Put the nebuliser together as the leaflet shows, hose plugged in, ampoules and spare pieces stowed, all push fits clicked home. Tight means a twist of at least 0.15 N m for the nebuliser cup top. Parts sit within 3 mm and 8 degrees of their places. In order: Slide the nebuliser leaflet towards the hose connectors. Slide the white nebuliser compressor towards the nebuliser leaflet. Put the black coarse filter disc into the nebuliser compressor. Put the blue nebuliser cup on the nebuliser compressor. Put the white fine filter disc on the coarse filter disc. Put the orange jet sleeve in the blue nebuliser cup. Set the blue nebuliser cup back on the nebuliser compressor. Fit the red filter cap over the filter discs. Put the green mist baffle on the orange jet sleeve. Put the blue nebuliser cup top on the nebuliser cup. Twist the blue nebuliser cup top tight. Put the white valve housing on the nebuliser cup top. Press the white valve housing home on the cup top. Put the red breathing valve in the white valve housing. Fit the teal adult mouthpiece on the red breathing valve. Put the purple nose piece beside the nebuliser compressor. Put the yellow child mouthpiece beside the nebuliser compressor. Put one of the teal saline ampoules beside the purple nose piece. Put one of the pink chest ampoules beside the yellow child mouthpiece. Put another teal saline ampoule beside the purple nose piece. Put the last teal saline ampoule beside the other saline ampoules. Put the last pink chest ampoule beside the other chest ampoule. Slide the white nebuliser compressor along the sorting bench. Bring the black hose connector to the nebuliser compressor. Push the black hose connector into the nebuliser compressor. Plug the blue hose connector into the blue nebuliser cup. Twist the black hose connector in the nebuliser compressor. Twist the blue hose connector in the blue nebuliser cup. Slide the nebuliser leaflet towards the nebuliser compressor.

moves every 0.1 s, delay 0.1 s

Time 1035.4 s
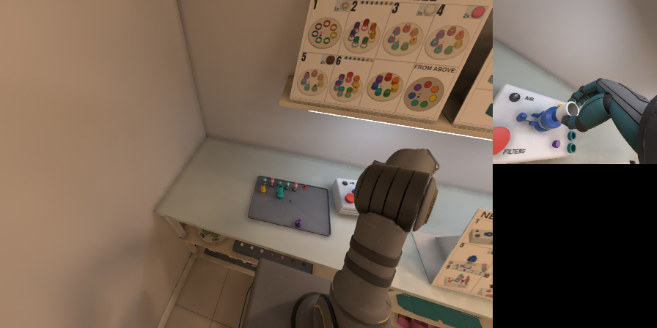C549 R627637354500600500560500580022t513522604i520556605m505556605e555561288 E517549

R499506500501500500500
R499508500501500500500
R500510500
R501510500
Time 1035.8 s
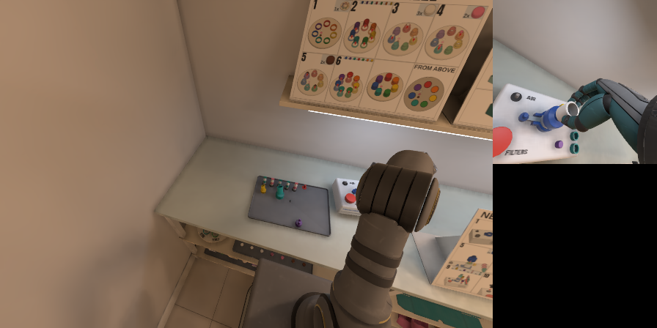C549 R627640354500600502560499580022t513522604i520556605m505556605e556561288 E517549

R500508500
R500505500
R500503500
hold
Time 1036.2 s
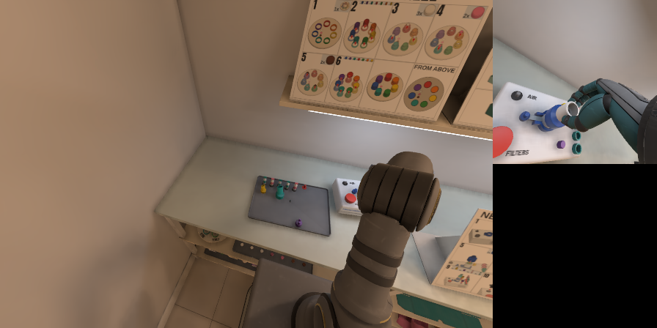C549 R627642354500600502560499580022t513522604i520556605m505556605e557562288 E517549

hold
R500502500t501517495i499491497m500491497
R500501500t500506499i500497499m500497499
Rt500499500i500501500m500501500
R500500500t500499500i500502500m500501500
R500496500t500499500i500502500m500502500
R500491500t500498500i500502500m500502500
R500487500t500495500i500505500m500506500
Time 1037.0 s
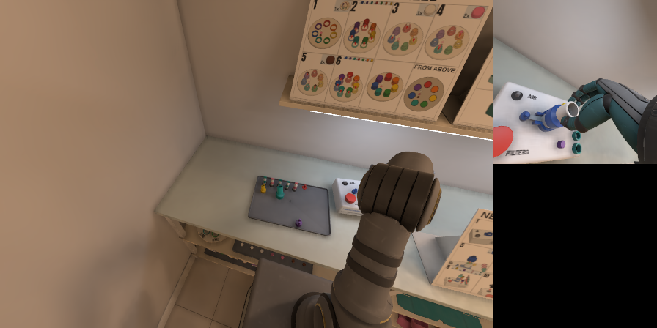C549 R627641354500600502560499580027t513519604i520559605m505558605e557561288 E517549

R501485500t500493500i500506500m500507500
Rt500495500
R501493500
hold
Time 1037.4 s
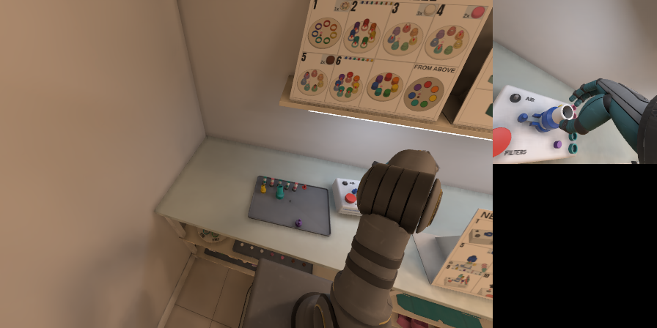C549 R627637354500600502560499580039t513514604i520564605m505565605e556561287 E517549

hold
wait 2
Rt500506500i500494500m500494500
R500499500t500512500i500489500m500488500
R500498500499500500500t500512500i500488500m500488500
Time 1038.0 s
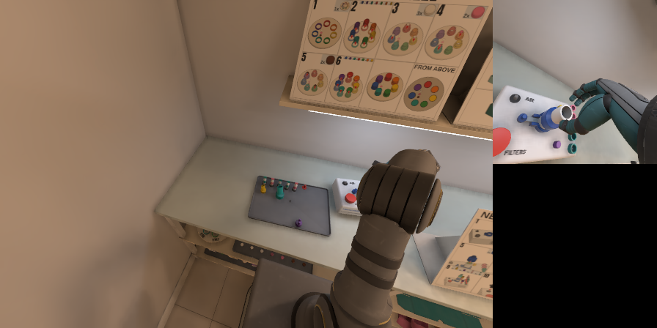C549 R627637354500600502560499580038t513514604i520564605m505565606e556560287 E517549

Rt500505499i499498499m500498499
R500497501t501516496i498492498m500493497
R501497500499500500500t500502500i500498500m500497500
hold
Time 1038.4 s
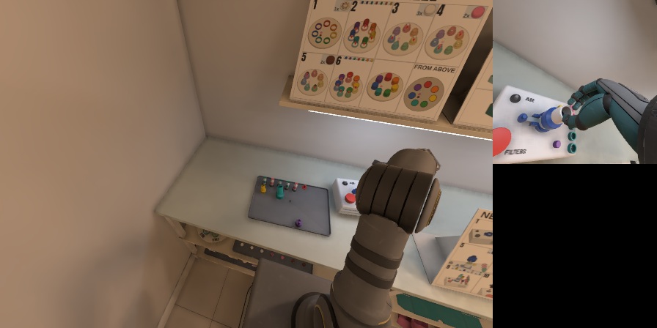C549 R627637354500600501560499580018t513524604i520555605m505556605e555561287 E517549

Rt500503500i500498500m500498500
R500502500t502520492i498490496m500490495
R500506500t500503499i500498499m500497499
R500509500t499493502i501503501m500503501
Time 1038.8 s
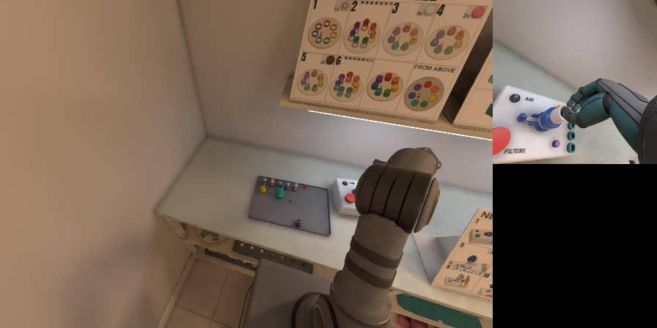C549 R627636353500600500560500580002t513534602i519549604m505549604e555561287 E517549

R501509500t499488504m500506503
R501508500
R500508500i500502501
R500510500499500500500t500496501i500503501
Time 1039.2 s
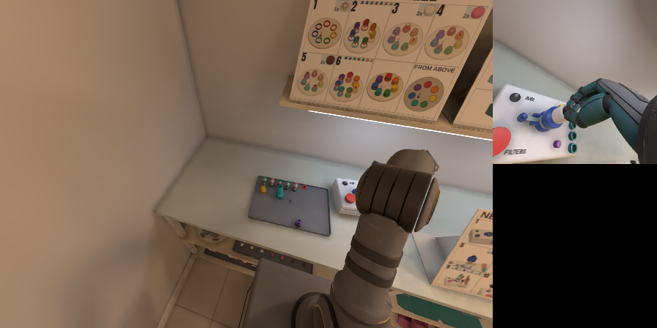C549 R627638354500600501561499580007t513530604i520550604m505550604e556561288 E517549

R499512500t500495501m501503501
R499514500t500494502i500504502m501503502
R499515500t500493502i500505502m501504502
hold
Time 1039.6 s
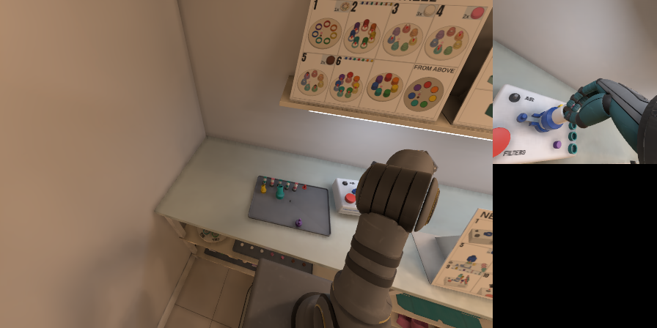C549 R628638354501600501561499579006t513531603i520549604m505550604e556561288 E517549

R499515499t500492502i501507503m500505503
hold
R499514499t501491502i501508503m500506503
R499511499t501490502
R499507499i501510502m501507503
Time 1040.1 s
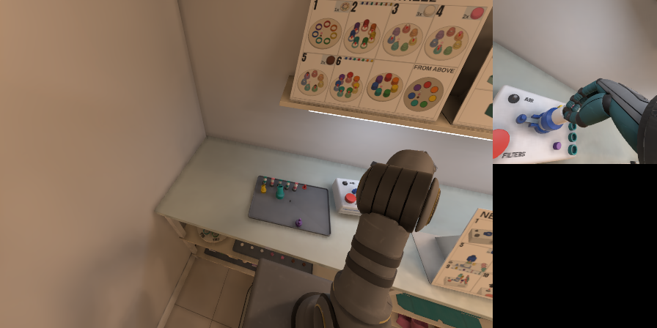C548 R628638355501600502561497579006t512530604i519548605m505549604e557561288 E517549

R499501499t501489501m501507503
R499495499t501488502i502511502m501508503
R500491499i502511502
R500489500t500493501i501505501
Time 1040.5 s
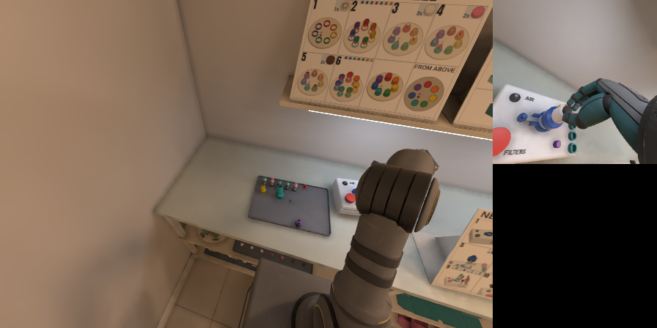C549 R627637354500600501561499580020t513523605i521556606m506554606e556561288 E517549

Rt499504499i499496499m499500500
R500494500t499507499i499493499m499496499
Rm499495498
Rt500504499m500496498
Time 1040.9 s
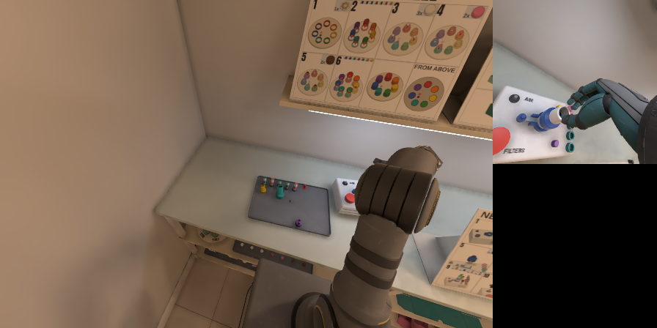C549 R627635354500600500561500580018t513524605i520554606m505555607e555560287 E517549

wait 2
Rt500499500i500501500m500499500
Rt499491502i499511502m499493495
Rt499478502i497524501m499485480
Rt500469500i495531499m500484465
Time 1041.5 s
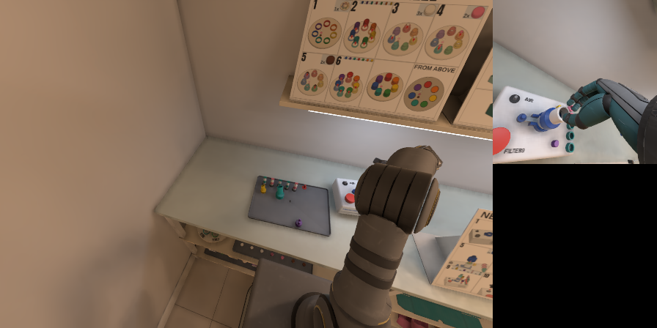C549 R627635354500600500561500580014t513526604i520553606m505552605e555560287 E517549

Rt501471497i496526496m501492466
R501500500i495515497m501499480
Ri497506498m500500492
Rm500500496
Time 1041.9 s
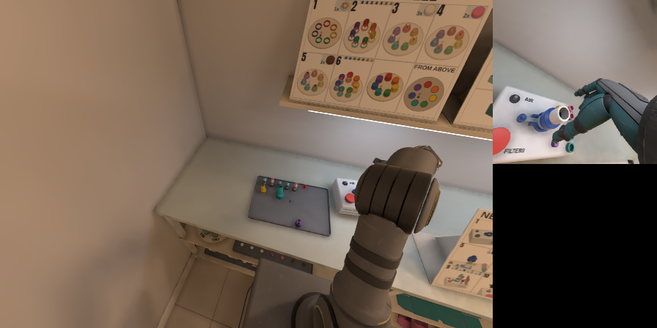C549 R627635354500600500561500580052t513495605i516585605m505536569e555560287 E517549

hold
Rt500510501i499495501m500501498
R500499500t500516501i500489501
Rt500516501i500489501
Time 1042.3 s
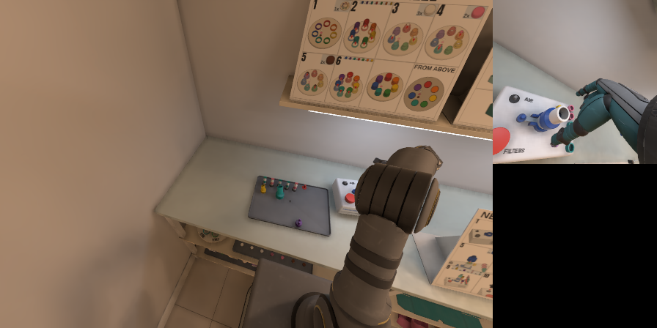C549 R627635354500600500561500580054t513495604i513586605m505536563e555560287 E517549

R500498500t500513500i500488500
R498494500t500513500i500487500
R495486500t500514500i500487500
R484479501500502500500t500513500i500488500
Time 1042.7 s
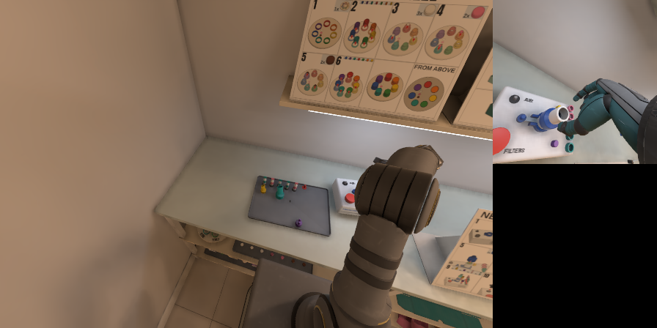C549 R627634354500600500561500580032t513510604i513572605m505537563e555560287 E517549

R469475502500506500500i500488500
R452477505500511500500t500500499i500496500e457490489
R440484508500516501500t501513496i502484496m500500498e445496493
R434494512500521501500t500502500i500497500m500500499
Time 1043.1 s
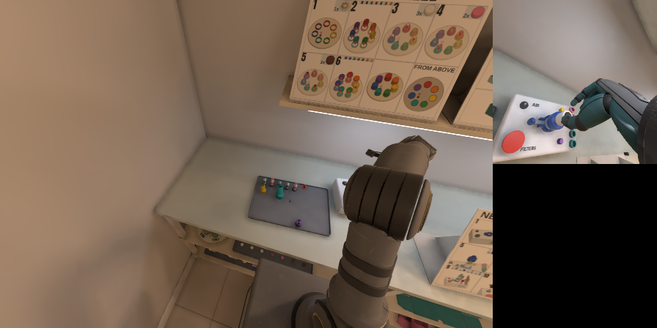C549 R617627354500600500566500575014t513521604i513559605m505537563e548557284 E517549

R432503515500526501500i499498501
R434512517500530500500t500503500i500496500
R436520519500533499500t502521492i503479491m500500498
R440528521501535499500t500499501i500501500m500500501
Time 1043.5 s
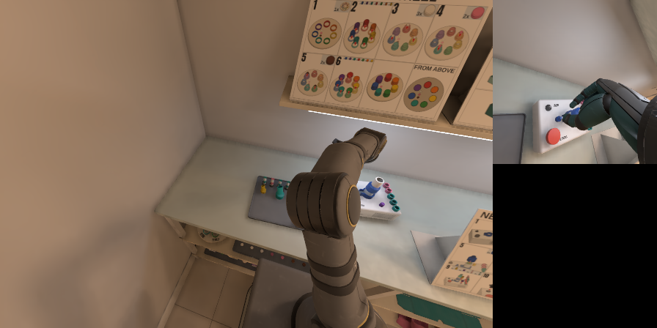C549 R596628359499600500584501554004t513527603i513551605m505537561e528561285 E517549

R445536523501535499500i499508502
R451544523501534500500t499490503
R457552522500533500500
R465558519499530500500
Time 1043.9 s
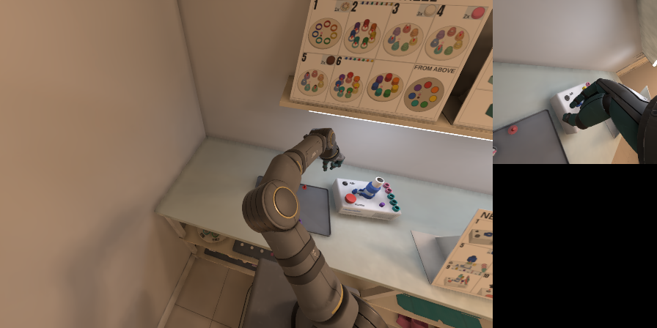C549 R579639366500600501598500520007t513525604i513553605m505537562e511579292 E517549

R473561517499526500500e500557525
R482560513499520500500
R489555509500514501500
R495546505500508501500
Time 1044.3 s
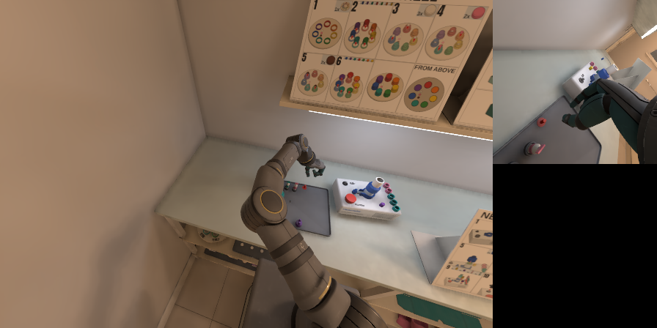C549 R570658371501600500600499493008t513524604i513554605m505537562e509597300 E517549

R498536502
R500524501
R500514500
hold
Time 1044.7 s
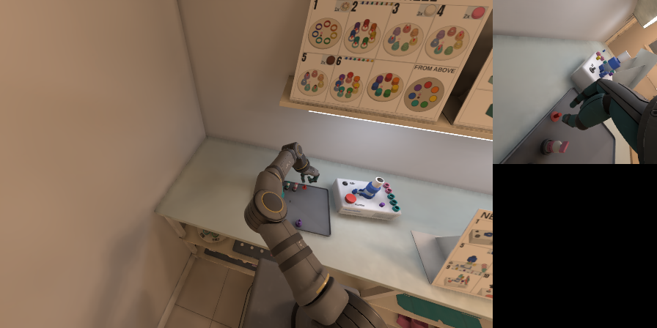C549 R569669372500600500599500488008t513524604i513554605m505537562e511604303 E517549

hold
R501500500
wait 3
R502503500500501500500
R502506500
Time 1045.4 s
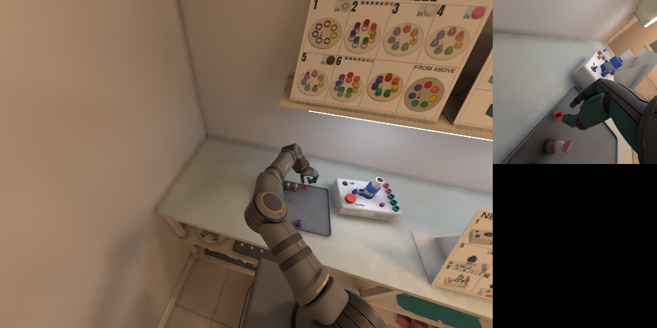C549 R569670372500600500599500488008t513524604i513554605m505537562e511605303 E517549

R502511500
R502513500
R501513500
R501512500
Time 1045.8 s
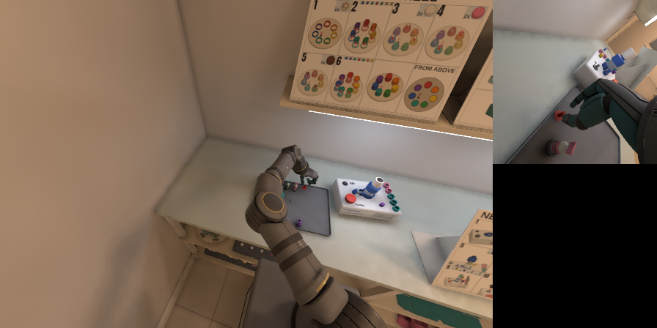C549 R569672372500600500599500487008t513524604i513554605m505537562e512607304 E517549

R501510500
R501508500
R501506500
hold
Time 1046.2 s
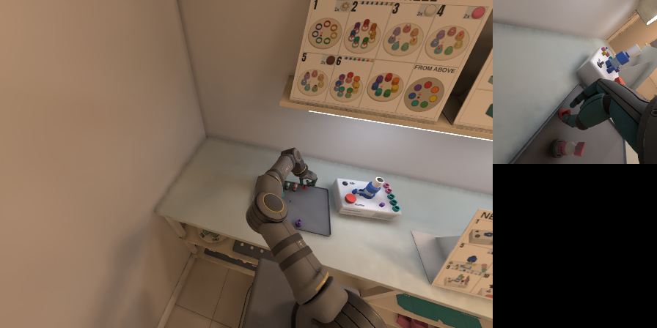C549 R569676373500600500599500487008t513524604i513554605m505537562e512608304 E517549

hold
hold
hold
Rt500505500i500496500
hold
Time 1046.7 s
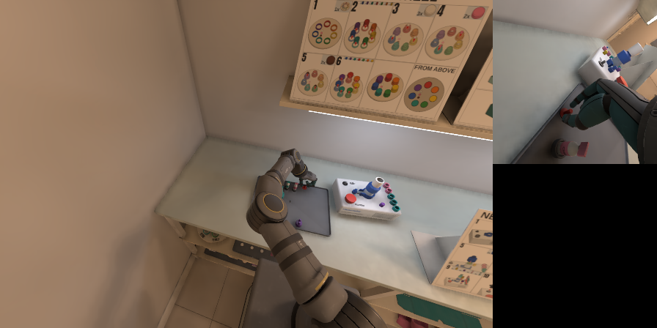C549 R569677373500600500599500487008t513524604i513554605m505537562e512609304 E517549

Rt500505500i500496500
Rt500505500i501496500
Rt500504500i501496500
Rt500504500i501496500
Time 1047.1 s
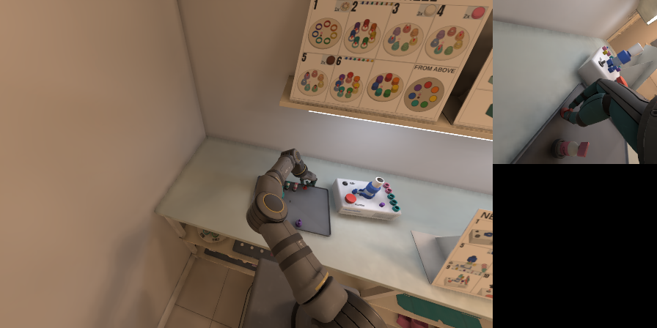C549 R569677373500600500599500487000t513530605i513549605m505537562e512609304 E517549

Rt500502499i500498499
Rt500505498i500495498m500500498
R501493499m500500497
R501482499t501506498i501495498
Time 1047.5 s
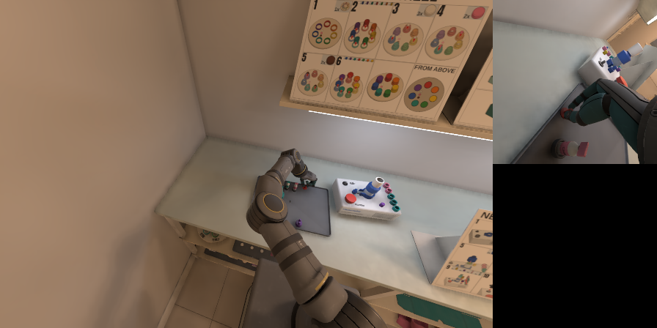C549 R569677373500600500599500487000t513531604i513548605m505537562e512609304 E517549

R503467497500499500500m500500497
R505453494500498500500m500500497
R511442489500496500500t500505499e491470489
R517437483499494500500e492464486
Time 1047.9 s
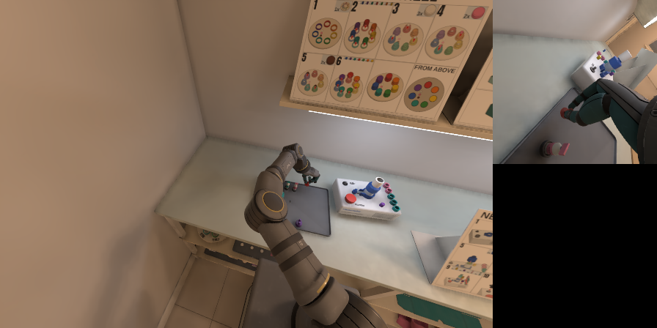C549 R570667372500600500599500488000t513532604i514548605m505537558e511604303 E517549

R524437478499492500500m500500498
R531439475499489500500
R539444473499486500500
R545449472500483500500
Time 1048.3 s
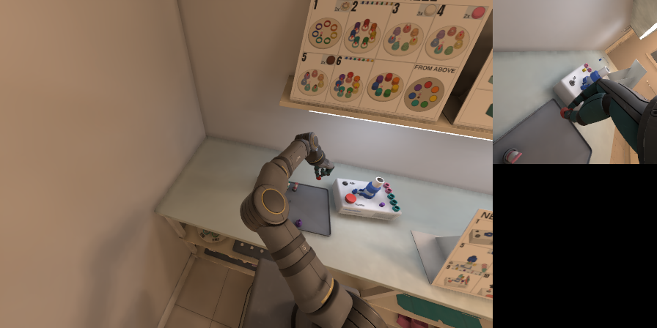C549 R577647365500600500600500498000t513532605i514548605m505537556e509592298 E517549

R552455472500480500500
R557460474500478500500
R562467477500477500500
R567474481501476500500
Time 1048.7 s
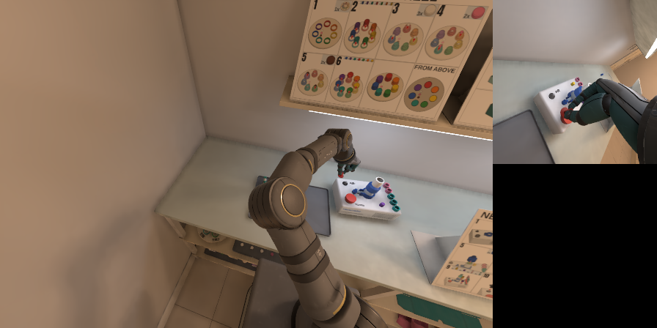C549 R593633357500600500598501519000t513532605i514548605m505537556e514577293 E517549

R569482486501476500500e555465493
R570490491501477500500
R565496497501480499500
R558502502501484499500
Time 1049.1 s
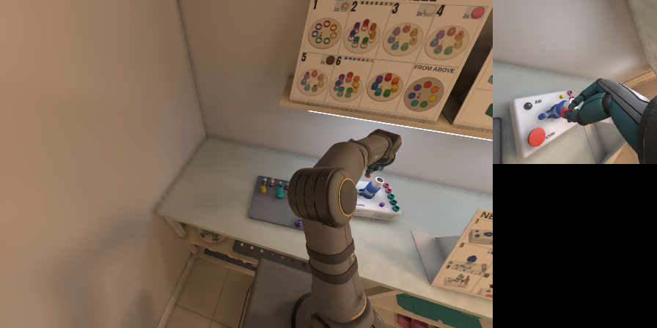C549 R614628353499600500590501543000t513532605i514548605m505537556e530565290 E517549

R544508505500489499500
R527514504500494499500t501506498i500495499
R513516503
hold
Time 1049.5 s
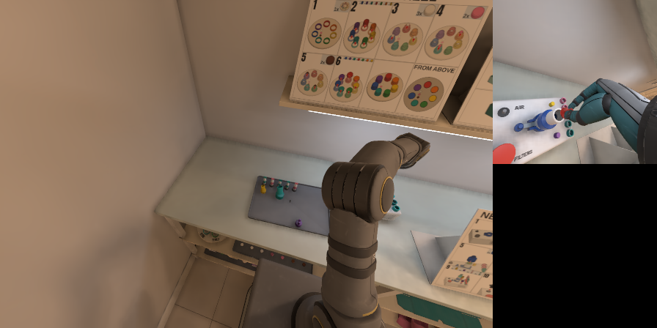C549 R626630354500600500585500553000t513532605i514548605m505537556e544564292 E517549

hold
hold
hold
hold
hold
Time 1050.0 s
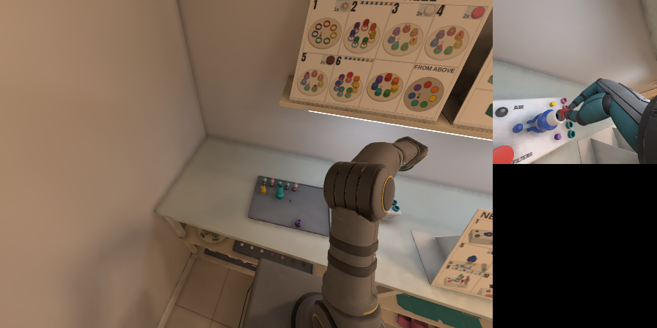C549 R627633354500600500584500554000t513532604i513549605m505537556e546565293 E517549

hold
R500502500501500500500
R499504499503500500500
R499506499504500500500
R499506499504500500500
R499507499
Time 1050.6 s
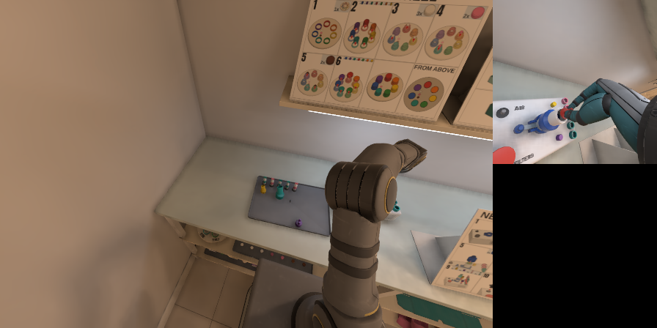C549 R627634354500600503584498554000t513532604i513549605m505537556e546564292 E517549

R500508499
R501509499
R501510500
hold
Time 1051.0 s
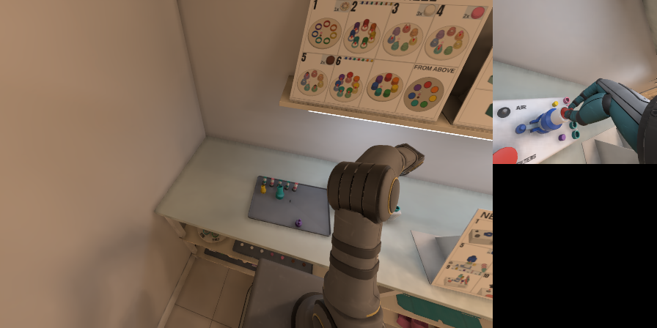C549 R627636354500600504584497554000t513532604i513549606m505537556e546564292 E517549

R500504500
hold
hold
hold
Rt500502499i500497499
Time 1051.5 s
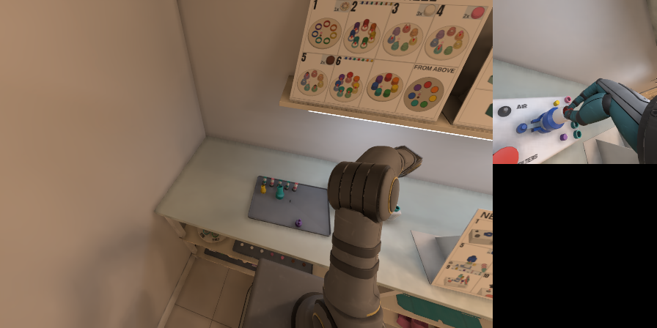C549 R627638354500600504584497554000t513532604i513549606m505537556e547564292 E517549

R501498500t499500500i500499500
R501497500t500499500i500501500
R501496500t500499500i500502500
R500494500t501498500i500503500
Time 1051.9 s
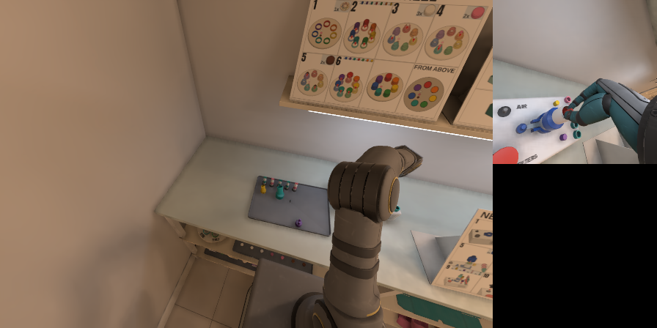C549 R627638354500600504584497554000t512531604i513550606m505537556e547564292 E517549

R500492500t500497500i499503500
R500491500t500495500i499504500m500500501
R501491500i500502500m500499503
R501493500m500500504
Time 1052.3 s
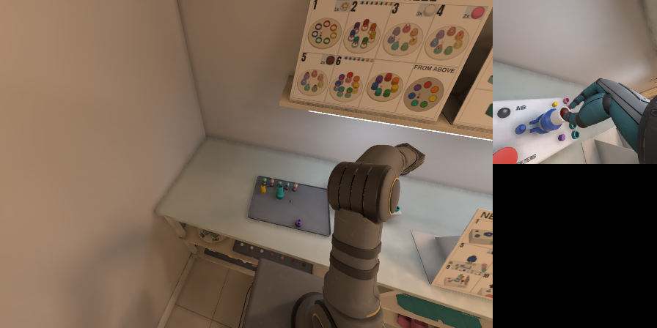C549 R627635354500600505584497554005t513527604i513553606m505537556e546563292 E517549

R501496500m500500504
Rt500499500m500500504
Rm500500502
Rm500500502
hold
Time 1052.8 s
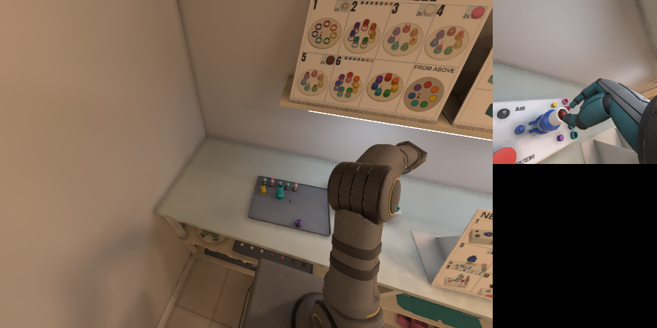C549 R627634354500600505584497554007t512525604i513554606m505536562e546563291 E517549

hold
Rt500496501i500505501m500500504
Rt500485502i501517502m499504518
Rt500473501i503527500m498523536
Rt500470498i506529497m499541538
Rt500477497i505520497m501548525
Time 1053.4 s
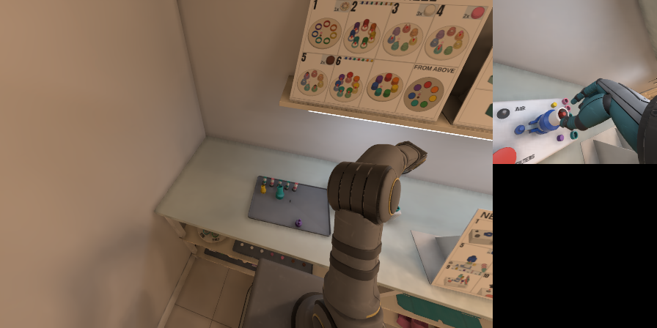C549 R627634354500600505584497554020t512517606i513564607m505537573e546563291 E517549

Ri504511498m502532508
Rm502518500
hold
hold
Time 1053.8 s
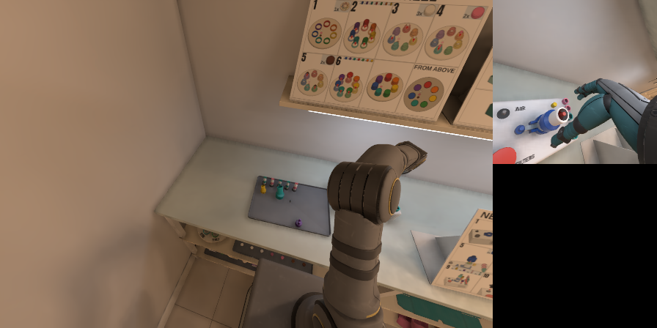C549 R627634354500600505584497554081t512491604i519589604m505584606e546563291 E517549

R490499504500504500500t500506501i500497501m500497500
R479499508501508501500t500512501i500492501m500491500
R462504513501516501500t500515501i500488501m500488500
R449510515501522501500t500511500m500488500
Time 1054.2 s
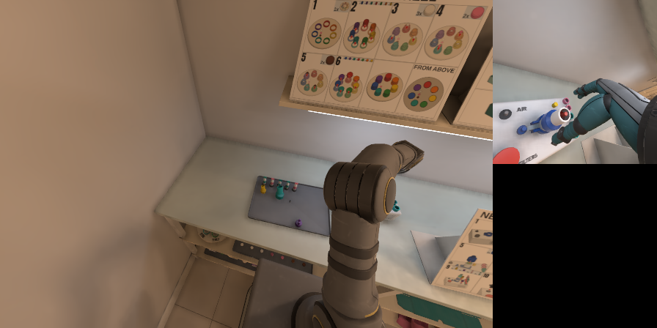C549 R625634355500600505586498551077t512495604i519585606m506585605e544564292 E517549

R438515516500528501500t500504500m500495500e432541518
R432518514500532500500t500503500i501496499m500495500
R430519511500535500500t500507500i500502500
R428520509500537500500t501519498i500497500m500492499
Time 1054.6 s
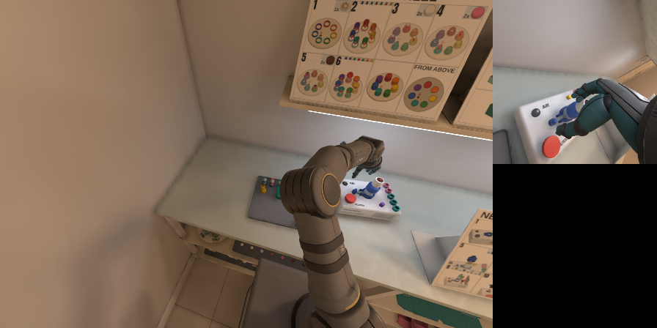C549 R607638359500600505596499527057t513505605i520575606m506575605e525574297 E517549

R428520506500538500500t500499500m500499500
R428521504499538500500t500495500i500497499
R428521502499539501500
R428522500498539501500m500501500
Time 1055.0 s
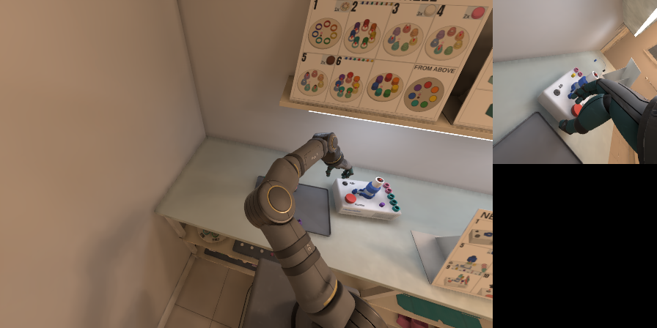C549 R585644362502600506599499487048t513511605i520572606m506571605e510589298 E517549

R428522499498540502500t500498500
R428522498498540502500e503526510
R430522497498539503500e509522513
R433522497497536503500e513520513
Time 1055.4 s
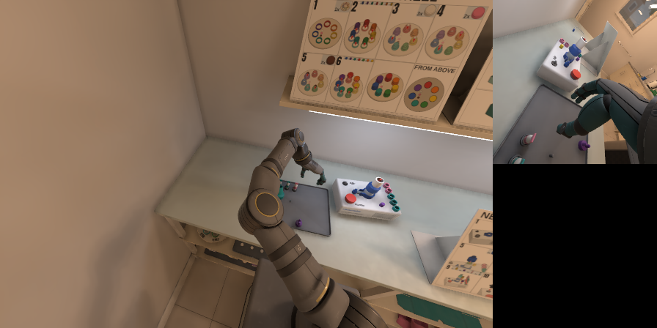C549 R562651362503600504585499448053t512507605i520572605m506572605e507598299 E517549

R441521498497532504500e516516512
R451520499498526504500
R468520499499518503500
R482520499
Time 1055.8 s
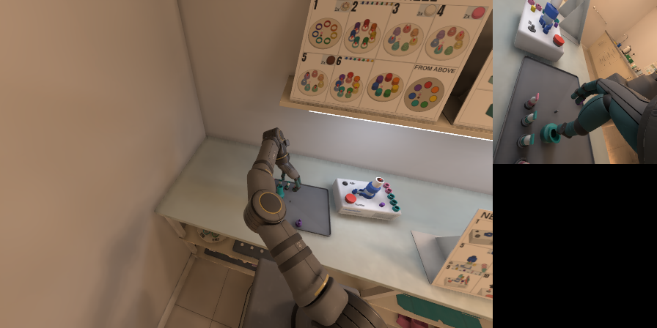C549 R544657361502600501564499423053t512507605i520572605m506572605e511604303 E517549

R494516500
R498509500
hold
hold
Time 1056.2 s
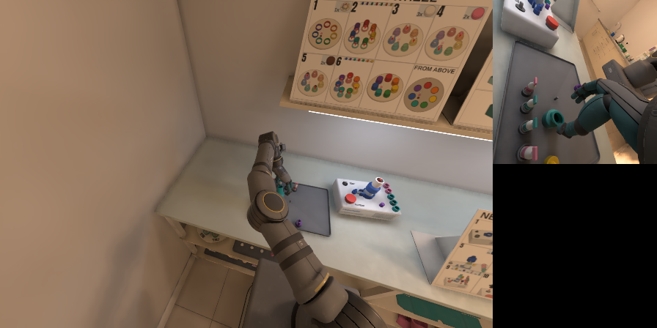C549 R541661359501600500555500416053t512507605i520572605m506572605e516606302 E517549

hold
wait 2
R501503500499500501500
R501507500
R502513500
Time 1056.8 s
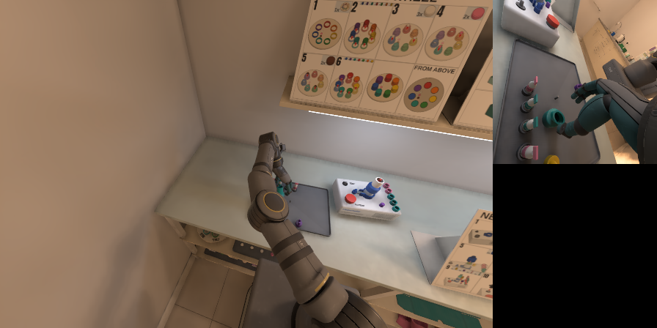C549 R541662359500600500555500416053t512507605i520572605m506572605e517606302 E517549

R501518500
R501520500
R501521500
R501519500
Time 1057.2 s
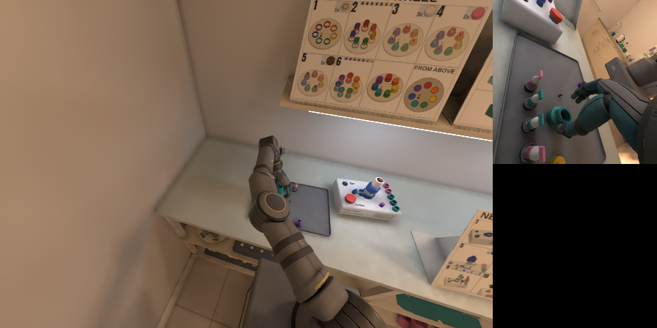C549 R541668359500600499555500416053t512507605i520572605m506572605e518608303 E517549

R501518500
R501515500
R501514500
R501512500
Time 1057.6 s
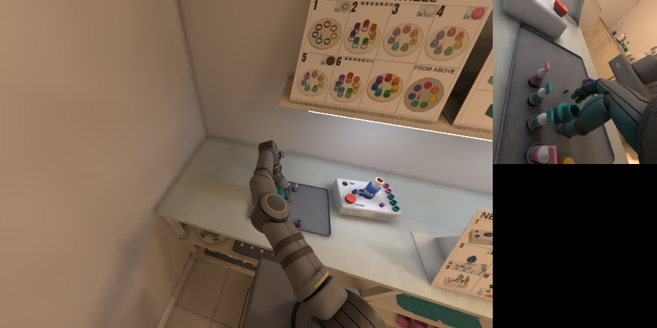C549 R541673359500600499555500416053t512507605i520572605m506572605e519611303 E517549

R501510500
R501507499
hold
R501501499
